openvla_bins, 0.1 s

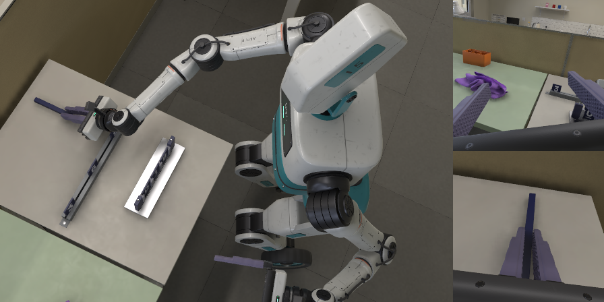R -490 -116 1672, -80 -14 58, 41 -84 36, 13. L -29 329 1307, -99 -16 3, 16 -98 9, 128. Base. Camera 1585, 10 -35 -93

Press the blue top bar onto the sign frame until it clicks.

128 128 128 128 128 128 0 128 128 128 128 128 128 255 128 128 128
